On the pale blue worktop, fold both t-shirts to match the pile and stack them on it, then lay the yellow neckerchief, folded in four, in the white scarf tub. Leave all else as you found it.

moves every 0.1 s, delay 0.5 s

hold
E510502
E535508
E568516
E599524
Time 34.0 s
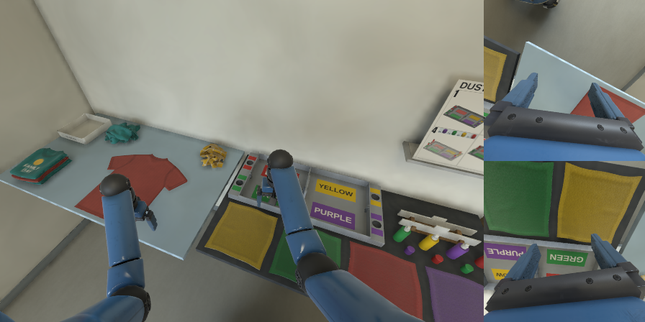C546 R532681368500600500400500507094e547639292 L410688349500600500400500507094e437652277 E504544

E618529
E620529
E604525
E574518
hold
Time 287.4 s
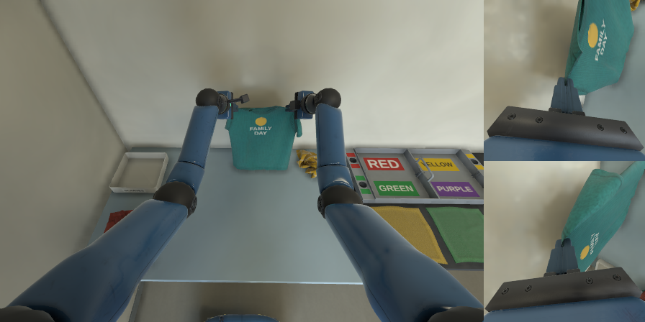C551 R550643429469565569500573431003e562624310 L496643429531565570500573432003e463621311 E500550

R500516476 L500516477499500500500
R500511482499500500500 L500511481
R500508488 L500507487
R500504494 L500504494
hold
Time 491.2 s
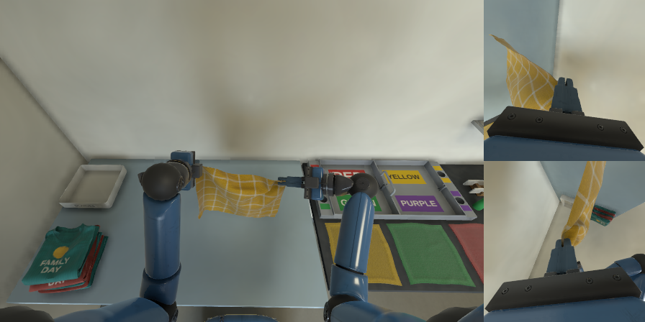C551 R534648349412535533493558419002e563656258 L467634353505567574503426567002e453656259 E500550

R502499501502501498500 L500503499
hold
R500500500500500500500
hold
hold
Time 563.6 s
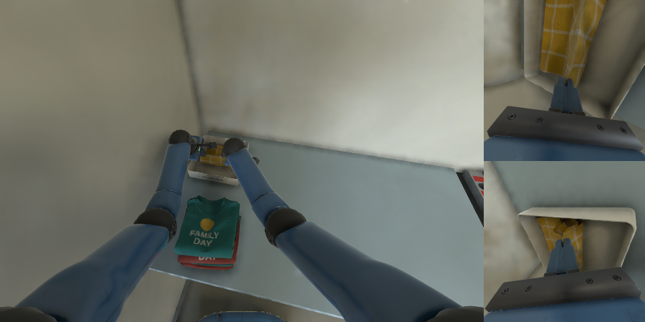C551 R492688403494585552483551416003e529629300 L459688410515586548483551416003e449633301 E500550

R498510490496500501500 L498511490496500501500
R498509491497500501500 L498509491496500501500
R499507493497500501500 L499507493497500501500
R500505495 L499504496
R500502498499500500500 L500502498499500500500
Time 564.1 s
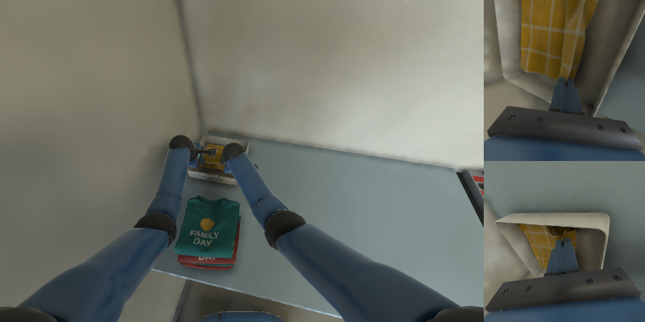C551 R491695397493589544482542411003e529630299 L458695404513590541482543411003e449635300 E500550

hold
L500500500
hold
hold
R500501500 L500501500
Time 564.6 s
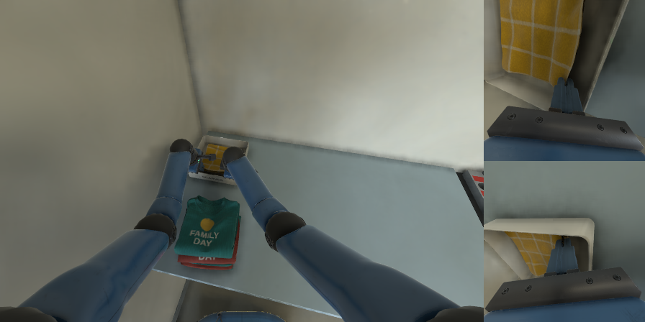C551 R491698393491591540481538409003e529631298 L457699400512592536481538409003e449635299 E500550

R500502500
R500502500 L500502500
R500503501
L501503501
R501503501500500500510 L501503501500500500510
R501503502500500500505 L501503501499500500504
R502502502500500500507 L501503501499500500507
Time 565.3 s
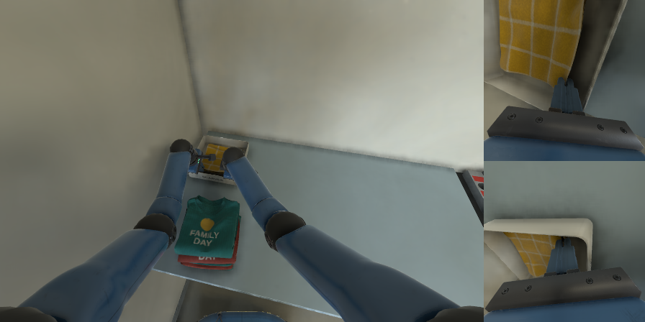C551 R490699393491591539481537409003e529631299 L457699400512592536481538409003e449635300 E500550

R502502502 L501502502
R501499503 L501500502500500500505
R500497503500500500507 L500498502
L500499501
L500499501
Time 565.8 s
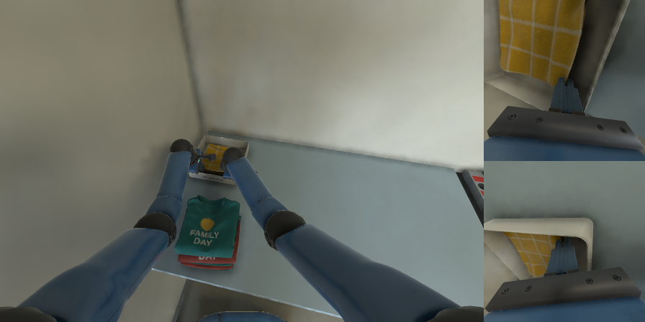C551 R491700393491591540481538409013e529630299 L457699401512593536481538409010e449635301 E500550

R500499500 L500499500
R500497500 L500496499
R500493498 L500493498
R500490496 L500490497
R499487496 L499487496
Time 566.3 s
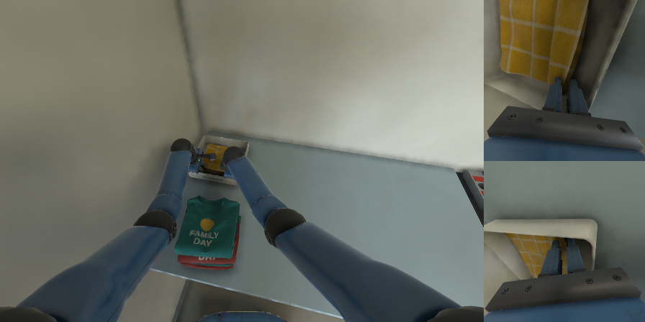C551 R491699394491591540482538409015e529629300 L457699401512593536481538409015e449634301 E500550

R499486496 L499486496
R499487496 L499486496
R499487496 L499487496
R499487496 L499487496
R499488496 L499488496
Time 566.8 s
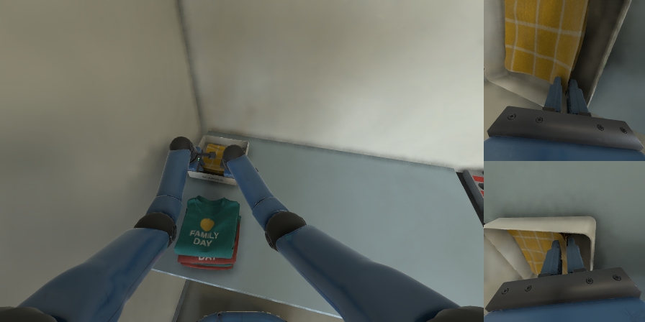C551 R491696393491591540481538409015e529631298 L457696400512593536481538409015e449635300 E500550

R500490496 L500490497
R500492498 L500492498
R500494499 L500494498
hold
hold
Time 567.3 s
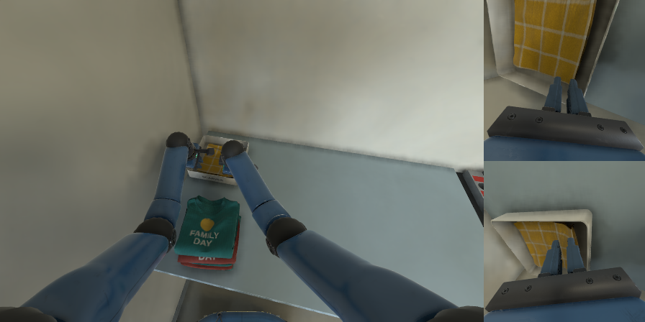C551 R490688391491591540482538409015e530633296 L456688398512593536481538409015e449637297 E500550

hold
R501501503500500499485 L500501503500500500485
R503502506 L501503507
R505505509499501498500 L502505510
R507508510499501498500 L502508511500499501500
R506510509500501497500 L501510511
